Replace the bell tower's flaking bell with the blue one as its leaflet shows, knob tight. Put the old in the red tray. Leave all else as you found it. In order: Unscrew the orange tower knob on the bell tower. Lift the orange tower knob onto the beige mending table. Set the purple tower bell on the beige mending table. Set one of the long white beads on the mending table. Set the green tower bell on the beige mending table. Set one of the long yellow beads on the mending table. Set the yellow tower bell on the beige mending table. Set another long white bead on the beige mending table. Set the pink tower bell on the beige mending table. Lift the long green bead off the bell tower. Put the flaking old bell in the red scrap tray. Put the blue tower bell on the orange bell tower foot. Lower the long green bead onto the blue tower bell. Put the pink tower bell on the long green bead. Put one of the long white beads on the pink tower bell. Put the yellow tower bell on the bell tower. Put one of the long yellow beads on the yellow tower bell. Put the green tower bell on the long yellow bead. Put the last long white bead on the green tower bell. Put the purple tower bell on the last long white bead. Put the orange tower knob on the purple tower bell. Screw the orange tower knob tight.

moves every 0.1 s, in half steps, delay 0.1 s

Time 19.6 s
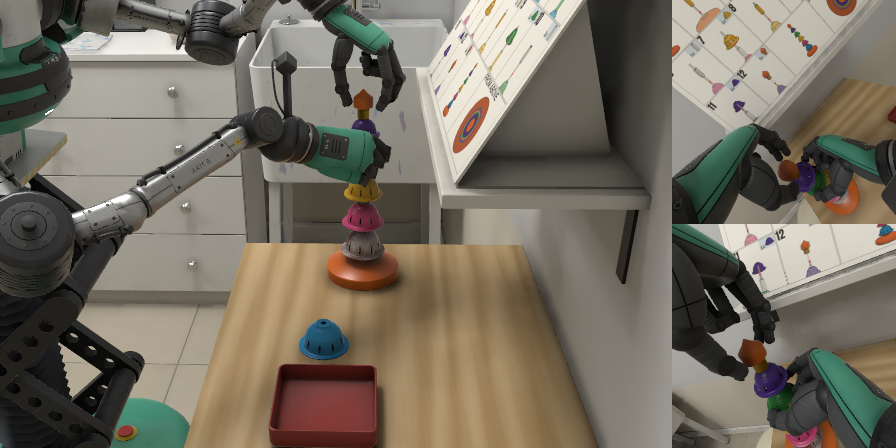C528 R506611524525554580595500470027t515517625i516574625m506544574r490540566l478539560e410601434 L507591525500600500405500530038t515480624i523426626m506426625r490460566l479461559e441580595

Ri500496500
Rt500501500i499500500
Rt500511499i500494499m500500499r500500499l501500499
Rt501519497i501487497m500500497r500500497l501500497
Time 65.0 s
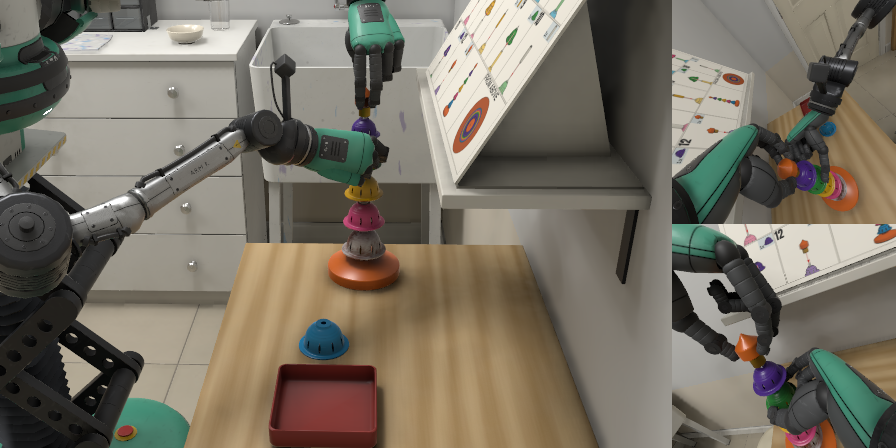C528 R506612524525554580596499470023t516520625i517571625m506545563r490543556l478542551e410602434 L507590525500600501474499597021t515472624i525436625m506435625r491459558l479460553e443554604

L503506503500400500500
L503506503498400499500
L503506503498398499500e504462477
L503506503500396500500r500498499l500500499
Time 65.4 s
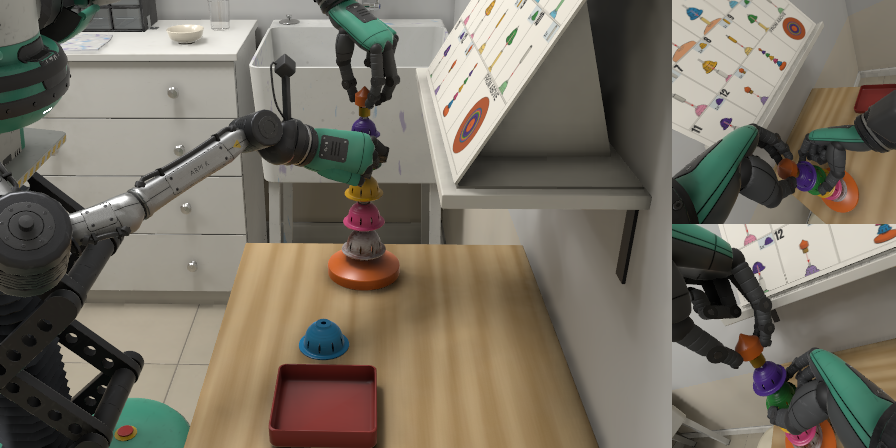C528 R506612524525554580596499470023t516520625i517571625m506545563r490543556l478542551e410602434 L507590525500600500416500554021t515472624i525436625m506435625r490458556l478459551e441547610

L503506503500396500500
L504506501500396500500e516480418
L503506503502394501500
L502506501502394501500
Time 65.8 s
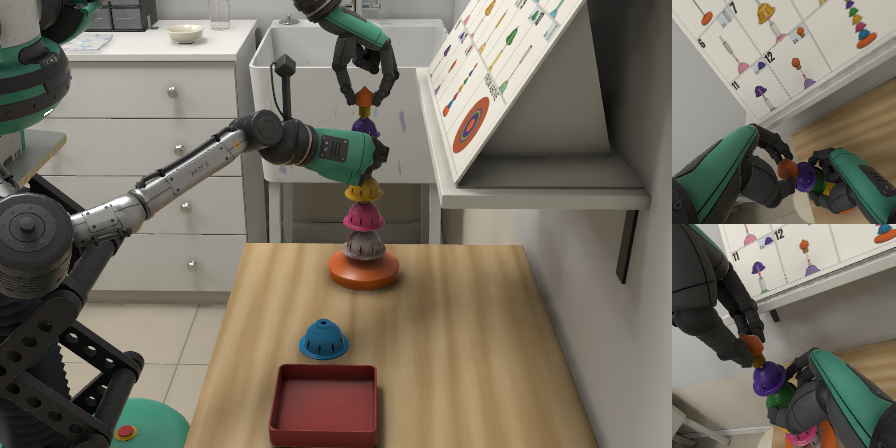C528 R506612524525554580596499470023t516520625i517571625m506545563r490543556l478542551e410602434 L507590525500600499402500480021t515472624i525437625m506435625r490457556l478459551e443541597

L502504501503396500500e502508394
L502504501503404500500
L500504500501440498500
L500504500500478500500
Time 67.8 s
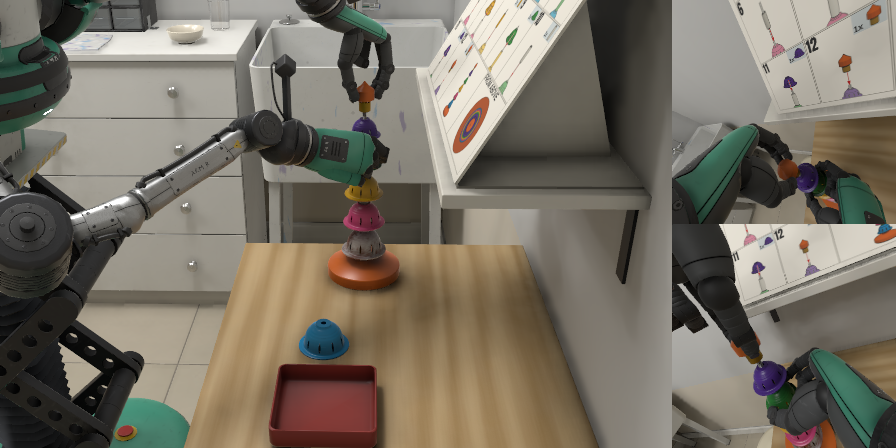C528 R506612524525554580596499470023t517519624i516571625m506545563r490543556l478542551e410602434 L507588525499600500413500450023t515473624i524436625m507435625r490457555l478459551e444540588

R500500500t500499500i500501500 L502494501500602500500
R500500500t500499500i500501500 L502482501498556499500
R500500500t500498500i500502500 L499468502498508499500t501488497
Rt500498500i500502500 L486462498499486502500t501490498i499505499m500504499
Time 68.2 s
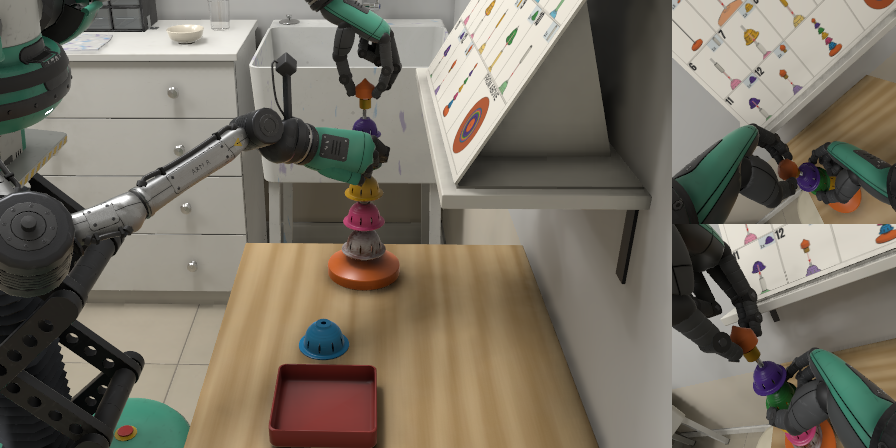C528 R506612524525554580595500470026t517518625i516573626m506545563r490543556l478542551e410602434 L507586526500600500401500514023t515473624i524436625m507435625r490457555l478459551e442542604

R498498496t500495500i500506500m500500502r500499501l500499501 L469466499499482502500t501493499m500503499
R496498486t498494500i499508500m500499506r500499502l500500503 L451492508500488500500t501492498e491482519
R490496472t498496500m500498507r500499505l501498505 L437526517
R484494454m500499507r500497505l501499503 L432554526t501490498m500504499
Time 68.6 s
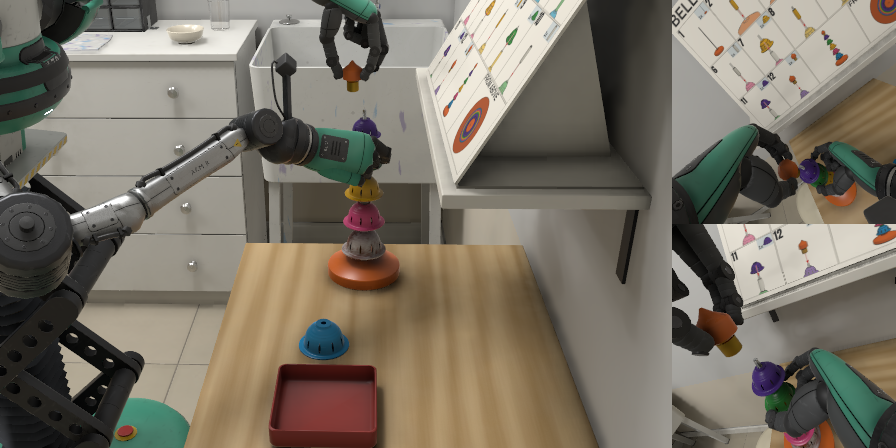C528 R506611523525554580595500470033t517513625i516578626m506544565r490543557l478541552e410601433 L501580526500600500400500504023t515474624i524436626m507435625r490457555l478459551e440538605

R483490443499500502500t499502500i499499500m500500506r500498506l501498505 L434570530t501489497i499506498m499505498
R489480451489494504500r500499505 L437580527
R498470466478488504500 L438586523t501491498e488526535
R506468481472486505500r500500502l500500502 L443590514t500492499i499504499m500503499
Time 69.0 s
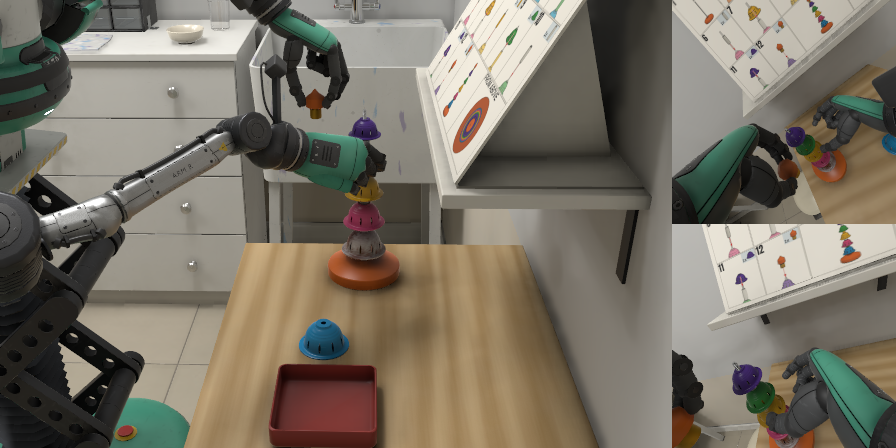C528 R503609512523557579596500472034t515513625i515580626m506543573r490540564l479539558e406596424 L486594532500600500400500504023t515473624i524436625m506435625r490457555l478459551e437543616

R511470494469486505500 L448592505
R511470502468486507500e545456510 L456596493r500500501l500500501
R512468505468484507500 L462598486t501492498
R512470508469484505500 L463598481e514544475
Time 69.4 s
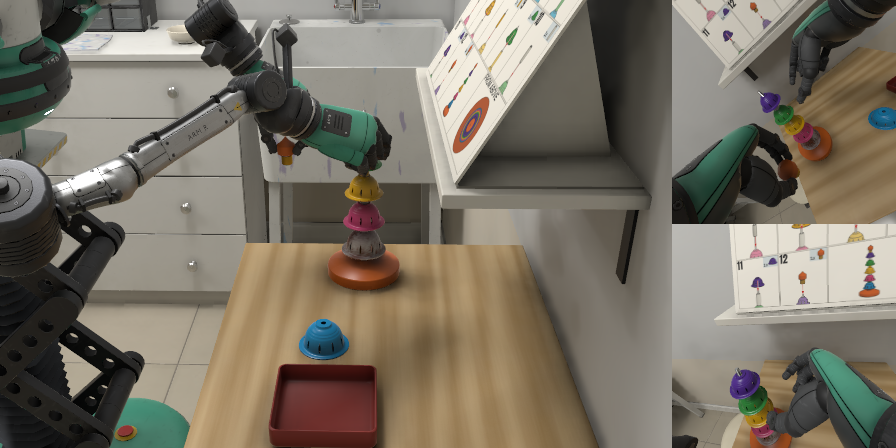C528 R504603510513574565598498482033t515514625i515580626m506544574r490540566l478539560e413587424 L475615533500600500400500504023t515473625i523436625m506435625r490457556l478459551e437551618

R509472514471486506500 L465598480e515542468
R509478529475488505500 L466598478
R507488543479490503500 L469596481t500490498i499506499m500504499
R506498551487494502500 L479586487t500489497i499506498m500505498r500500499
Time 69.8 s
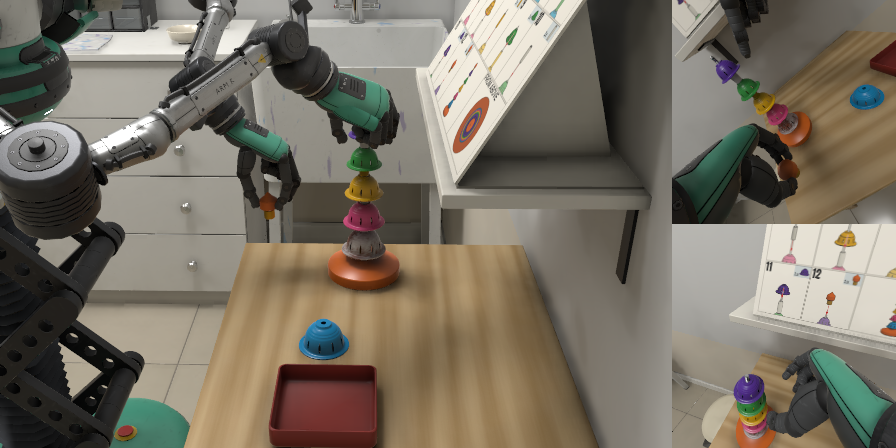C528 R506598512503587549600500494033t515514625i515580626m506544574r490540566l478539560e423580430 L467637529500600500400500504023t515473624i523436625m506435625r490457556l478458551e440561611

R504506551 L488576492l501500499e501540477
R500506545 L494560495t501489497e502528483
R500502534 L498540499e499520492
R500502518 L499520502t501491498i499505499m500504499e498512496
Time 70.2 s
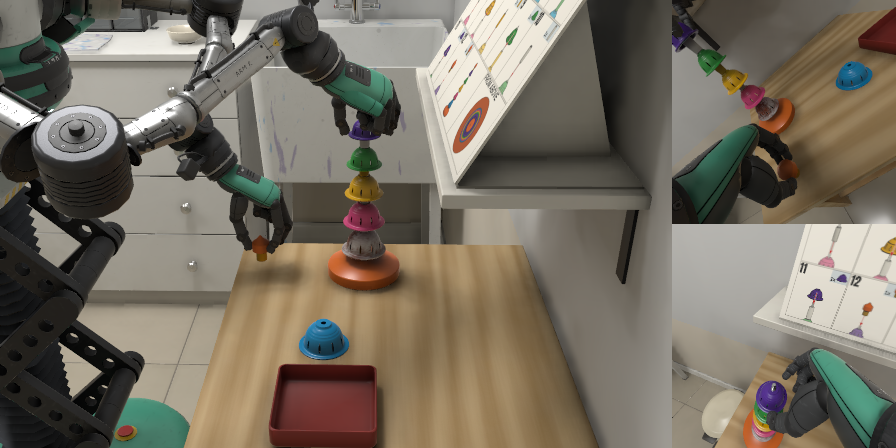C528 R507599523501590544600501496033t515514625i515580626m506544574r490540566l478539560e429579438 L464654527500600500400500504023t514473624i523436625m506435625r490457556l478459551e441571606

Lt501492498i499504499m500503499
L500500500
Ll500500501
Rt500502500i500497500
R498500496t500504500i500495500
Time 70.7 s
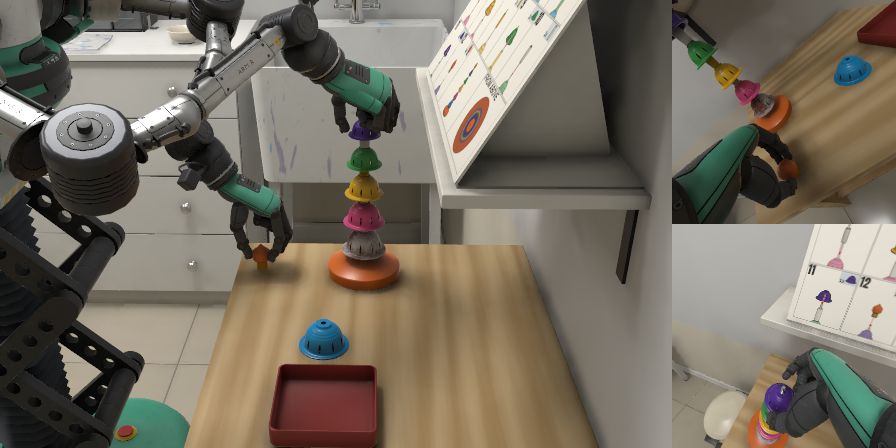C528 R507599525501590544600500496033t515514625i515580626m506544574r490540566l478539560e430579440 L463657527500600500400500504023t515473624i523435625m506435625r490457556l478459551e441572606

R497500495t500505500i500495500
R497500495t500504500i500494500
Rt500505500i500494500
Rt500505500i500494500
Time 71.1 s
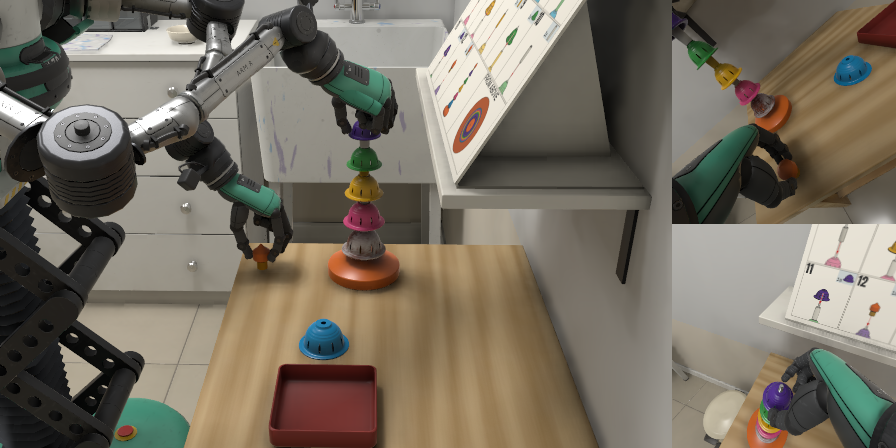C528 R507599524501590544600500496026t515518625i515574626m506544574r490540566l478539560e429579439 L464657527500600500400500504023t515473624i523435625m506435625r490457556l478458551e441572606

Rt500505500i500493500
Rt500502499i500496499
Rt500506498i501492498m500500499r500500499l501500499
Rt501511497i502489497m500500497r500500497l501500497
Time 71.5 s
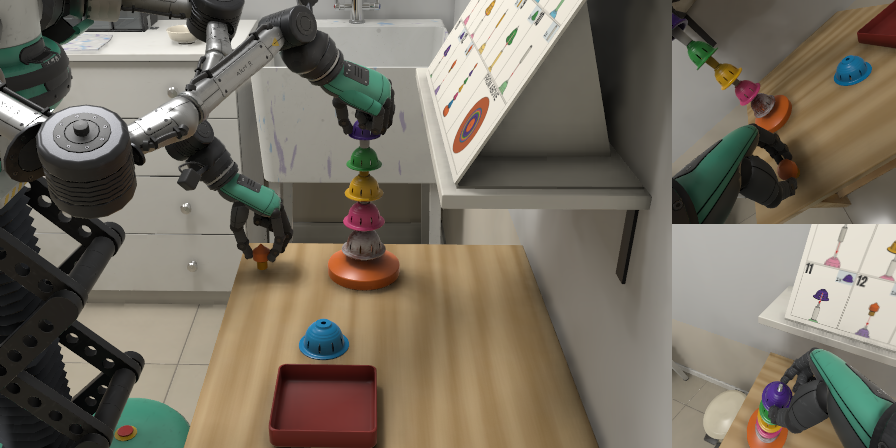C528 R507599524501590544600500496021t515520625i515570626m506544574r490540566l478539560e429579439 L464657527500600500400500504023t515473624i523435625m506435625r490457556l478458551e441572606

R499496502t501513497i502489497
R499484502t501513498i501488497m500500497r500500497l501500497
R500466500i501488497m500500497r500500497l501501497
R500440500m500500497
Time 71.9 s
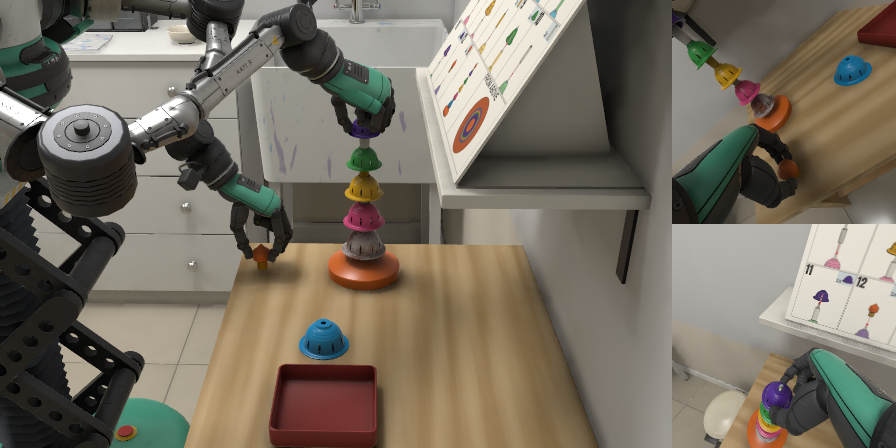C528 R506598524501590544600501496020t515521624i515570625m506544571r490540563l479539557e429579439 L464657527500600500400500504023t515473624i523435625m506435625r490457556l478458551e441572606

R494426495m500500497r500500497l500500498
R470440474m500500497r500501497l500500498 L498504499
R443468450e466490439 L498512499
R432508441m500500497r500501498l500501498 L498512499
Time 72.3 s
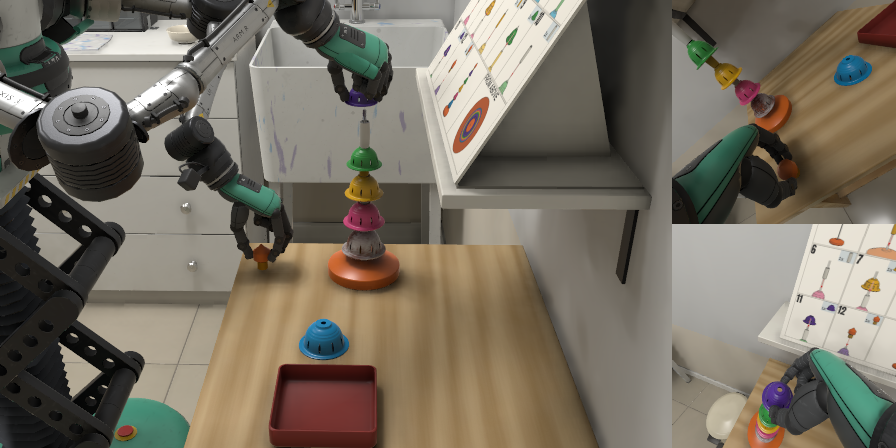C528 R504585522502590544600500496020t515521624i515570625m507544567r490540559l479540554e430574438 L464657527500600500400500504023t515473624i523435625m506435625r490457556l478458551e441572606

R438544446500500500500 L498510499t500494499i500504499m500503499
R455576463 L500506500t500498500i500501500m500501500
R472594478m500501498r499501499l500501499 Lt500501500i500499500m500499500
R483604486 Lt500501500i500498500m500498500
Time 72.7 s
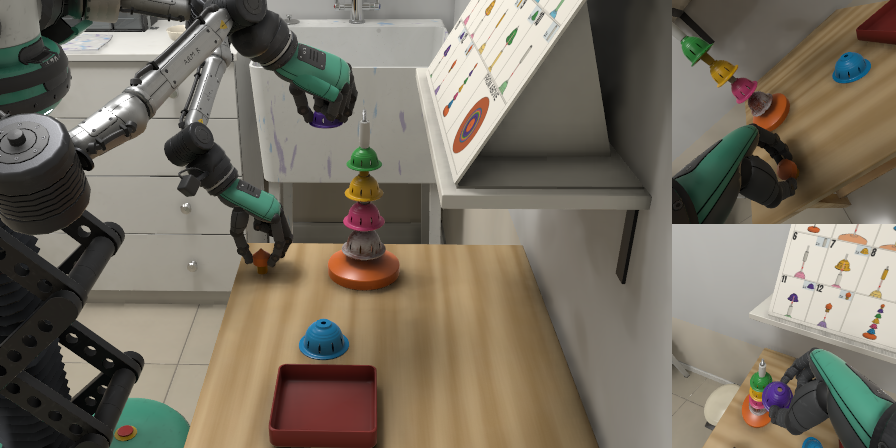C528 R491593511502590544600499496020t515521624i515570625m507544564r490541557l479540552e418578424 L463659526500600500400500504024t514474624i524435625m506435625r490457556l478458551e441574605

R488606490 Lt500502500i500498500m500498500
R488604492r500501499e469528489 Lt500502500i500497500m500497500
R487602491e473524492 L500496500t500506500i500493500m500494500r500501501l500501501
R487602491 L499484502t501505500r500501502l501501504
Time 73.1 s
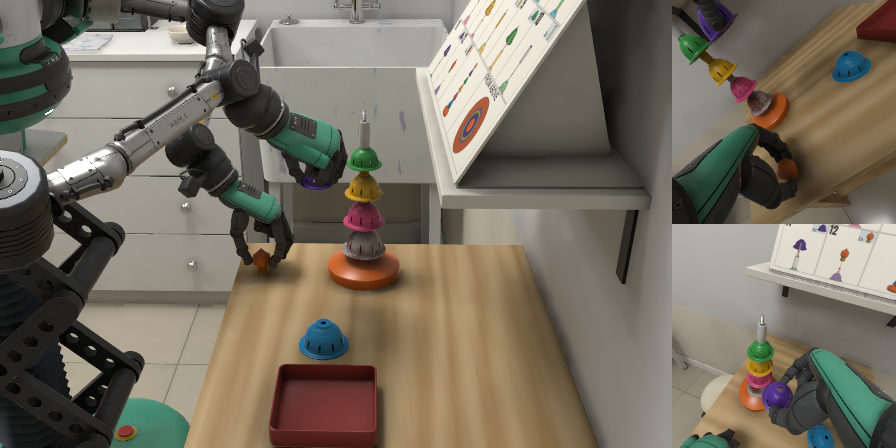C528 R488616509502590544600500496021t515521624i515570625m507545562r490542556l478541551e411585421 L464659527500600500400500504028t514476624i524433625m506432625r490457556l478458551e441574605

R488604492 L499468502t501497500i500502500m500502500r500503510l501502508
R488602492 L502448501t501493499m500504499
R488598492 L507434504500502500500t500497500i500502500m500502500e502460515
R491590495 L519432511500504500500t500499500i500501500m500501500e499454523
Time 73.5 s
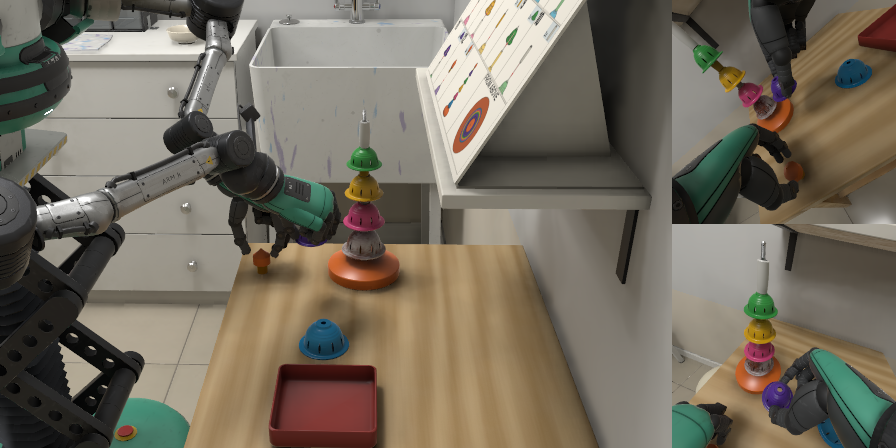C528 R486638507502590544600500496021t515521624i515570625m507545562r490542556l478541551e405592421 L464653527500600500400500504030t515476624i524431626m506431625r490460564l479461558e441571607

R494576498 L528438516500506500500t500496499i500502499m500502499r500500499l500500499e495458527
R497556500 L534440519500508500500t500501500i500501500m501500500r500500501l501500500e491460532
R498540499 L538442520500508500500t500497500i500502500m500502500r500499500e489464531
R500520500 L538442520500508500500t500494499i500504499m500503499r500499498l500500498e488464529
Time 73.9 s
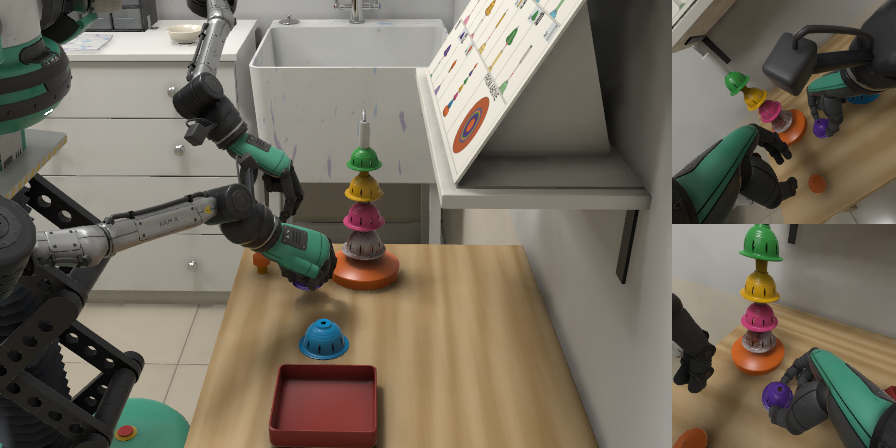C528 R485655506502590544600500496021t515521624i515570625m507545562r490542556l478541551e402598423 L469639530500600500400500508025t515473623i524433625m506432624r490460565l479461559e440561613

L538442520500508500500t501490498i499506499m499505499r500500497l500500497
L537442522500508500500t500502501i500498501m500499501r500500501l500500501
L537442522500508500500i500496501r500500502l500500502
L538442520500508500500r500500502
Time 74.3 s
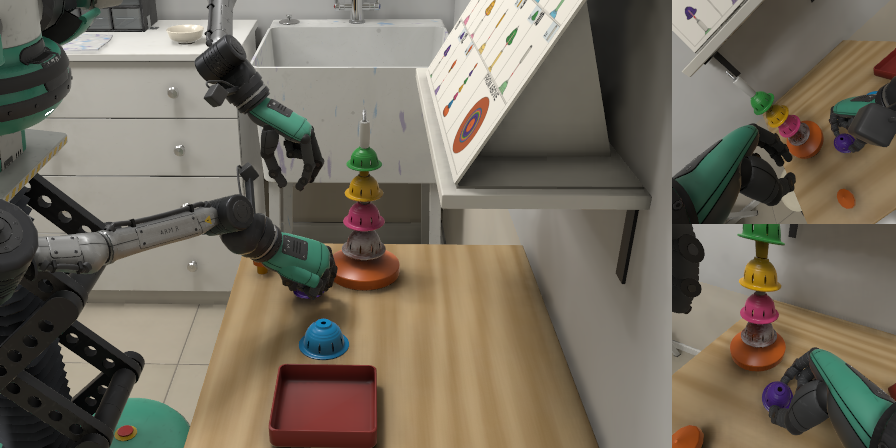C528 R485658506502590544600500495021t515521624i515570625m507545562r490542556l478541551e402599424 L478626534500600500401500515016t516467623i523437625m506435624r490460564l479461557e437554619

L541444517500508500500m500499500
L544448517500508500500e490472512
L546448514500508500500
L550450512500506500500
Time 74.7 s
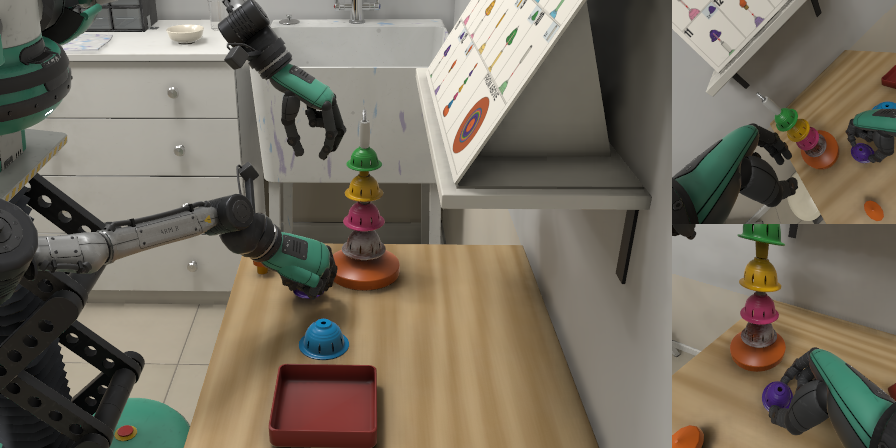C528 R485658506502590544600500495021t515521624i515570625m507545562r490542556l478541551e402599424 L487614538500600500402500521026t515474625i523433625m506433625r490460566l478461559e434549623

L555456510500506500500
L559460506500508500500
L559466499500508500500
L548476478500506500500
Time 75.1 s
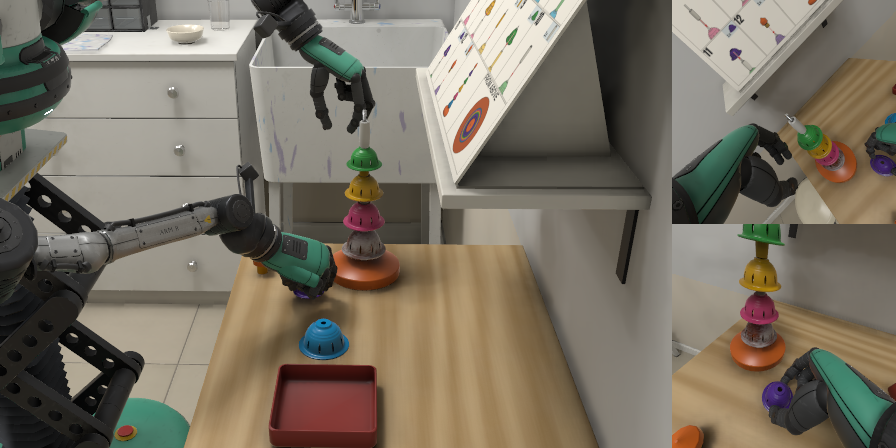C528 R485658506502590544600500495021t515521624i515570625m507545562r490542556l478541551e402599424 L499604541500600500403500526026t515474625i523433625m506433625r490460566l478461559e434546622

L534488458500504497500e522492456
L516500448500502497500
L502506449
L498506456
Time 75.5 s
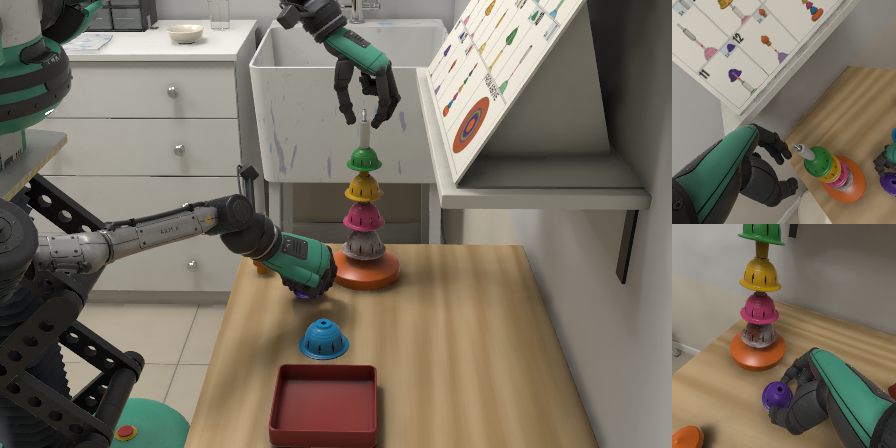C528 R485658506502590544600500495021t515521624i515570625m507545562r490542556l478541551e402599424 L507601533500600500404500530026t515474625i523433625m506433625r490460566l478461559e439545613

L498504466
L497502482
hold
hold
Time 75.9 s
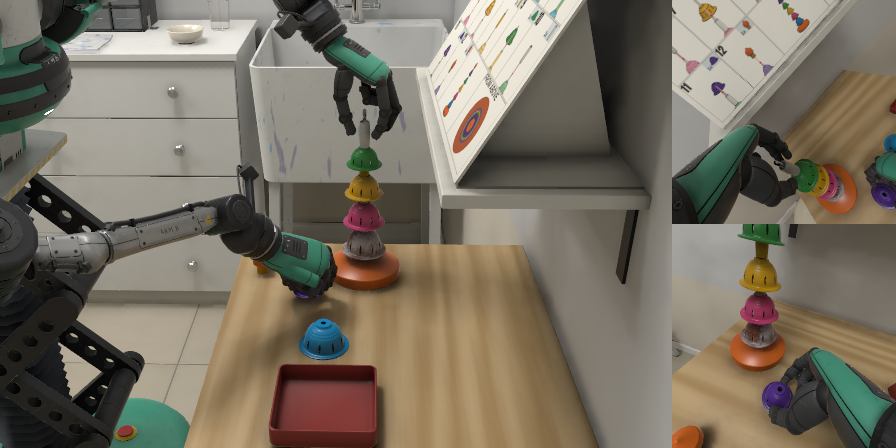C528 R485658506502590544600500495021t515521624i515570625m507545562r490542556l478541551e402599424 L507602526500600500404500530026t515474625i523433625m506433625r490460566l478461559e441545607

hold
hold
hold
L497500500
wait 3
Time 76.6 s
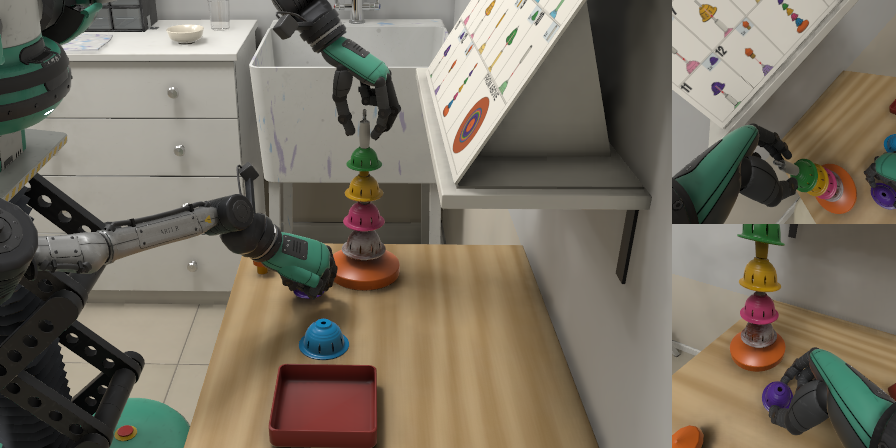C528 R485658506502590544600500495021t515521624i515570625m507545562r490542556l478541551e402599424 L506603526500600500404500530026t515474625i523433625m506433625r490460566l478461559e441545608

R500506500 Lt500494500i500505500m500505500
R500514500 L501498498
R497514500 Lt500494500i500505500m500505500
R498510499t500509499i501490498 Lt500495500i500505500m500505500
R500506500t500503500i500497500 Lt500495500i500505500m500505500
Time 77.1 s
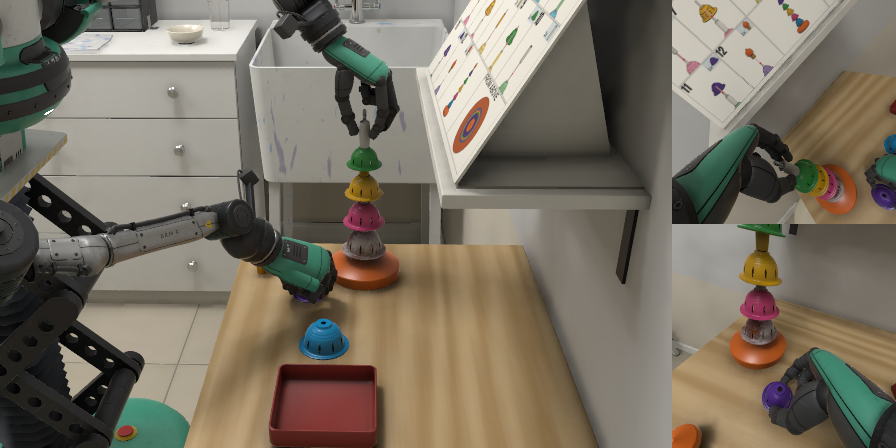C528 R485660506502590544600500495021t515521624i515570625m507545562r490542556l478541551e402600424 L507602525500600500404500530016t515468625i523437625m506437625r490460566l478461559e441545607

Rt500499500i500501500 Lt500495500i500506500m500505500
Rt500499500i500502500 Lt500500499i500500499m500505500
Rt500498500i500502500 Lt500497499i500503499m500501500
Rt500497500i500502500 Lt501491498i499504499m500502499
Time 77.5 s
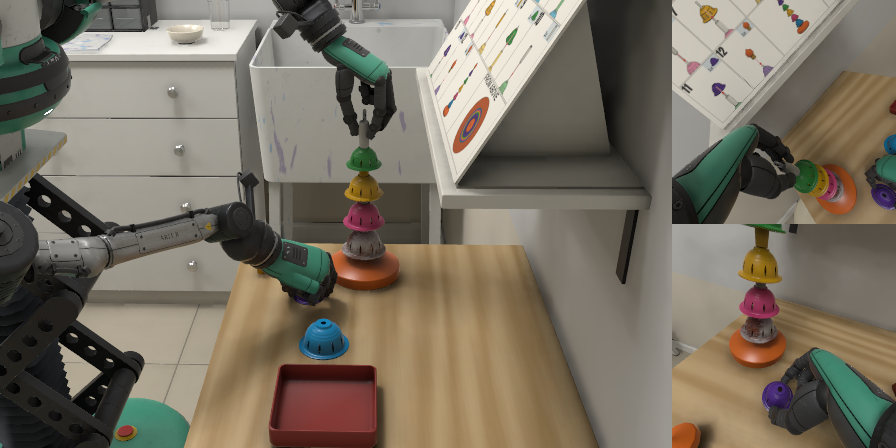C528 R485661506502590544600500495023t515520624i515571626m507545562r490542556l478541551e402600425 L506602525500600500404501530010t515467625i524440626m506442626r490460566l478461559e441545607

Rt500493500i500507500m500500502r500499501l500499501 Lt501487497i499507499m500503498r500500497l500500497
Rt500491500i501510500m500499506r500497503l500499504 Lt501489497i499506498l501500497
Rt500491500i501510500m500498507r500498506l500499503 Lm500504498r500500497
Ri500507499m500499507l501499506 Lr500500497l501499498
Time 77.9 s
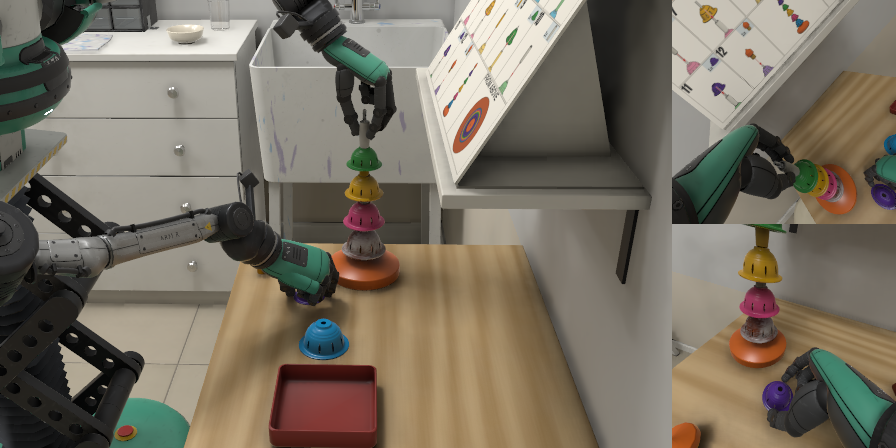C528 R485661506502590544600500495030t516515624i515577626m507544565r490541557l478541552e402600425 L506602525500600500404500530008t515465625i524441626m506442626r490460564l479461557e441545607

R500498500t499496500i500501500m500500506r500500503l501499504 L500498500t501490497l501499498
R500484500t499500500i500498500m500501505r500500505l501499504 L500484500r500500497l500500498
R500466500t499502500i500499500r500500502l500500502 L500466500t501489497r500500497l500500498
R504446501t500503500r500500502e510476488 L499444502i498506498l500500498e496472499
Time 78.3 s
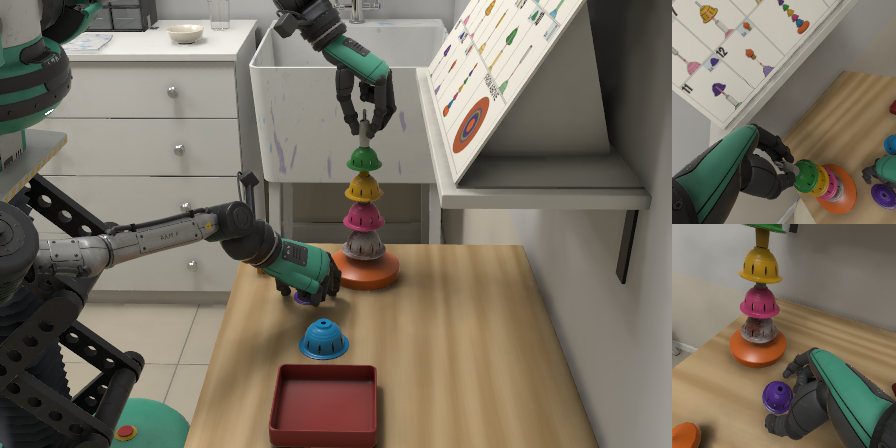C528 R485660506502590544600500495038t515510624i515582625m507543573r490540563l479539558e402600424 L507601525500600500404500530008t515465625i524441626m506443625r490460561l479460555e441545607

R509432502r500500501 L499430502502502501500r500499497l500499498e493466499
R519426503t500501500 L497432500i499507498m500505498l500499498e494470498
R530430502t500499500 L497442500t501489496i499507498
R534434503t500499500 L492448503t501488496r499499499l500499499
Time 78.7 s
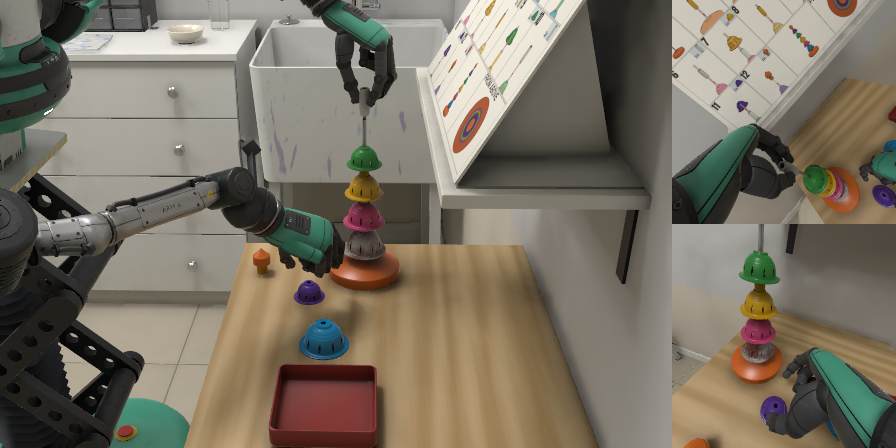C528 R487646507502590544600500495035t515513624i515582625m507544574r490540565l478539559e405594422 L506588526500600500405500530008t515465625i524440626m506443625r491459557l479459552e440539607

R536434505 L482456508
R533434505 L464486514m499505497r499499499
R532434506 L449522519r500498499
R533434505 L446558522500502500500t501488496i498508497
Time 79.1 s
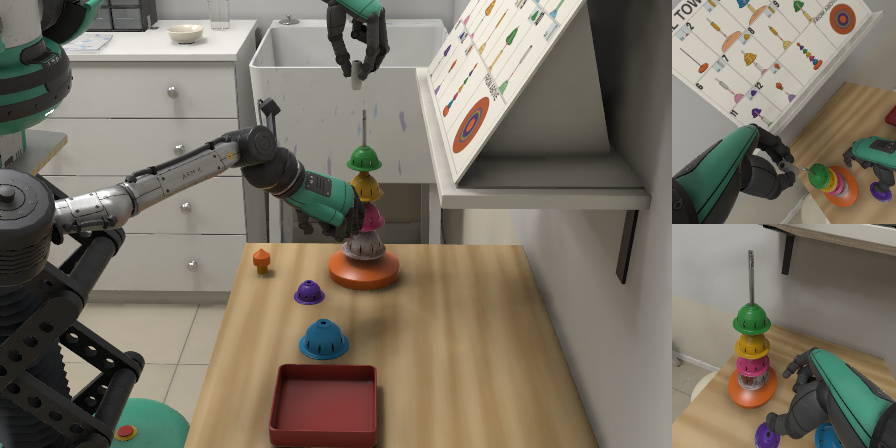C528 R494632507502590544600500496036t515512624i515582625m507544575r490540566l478539559e410590423 L502580527500600500405500530008t515464625i524441626m507443625r490458556l478458551e438536610

R534434506 L452582519e488524538
R534436506 L454592516499504502500e488526535
R533438508 L454592516
R527452526 L454594516502504501500
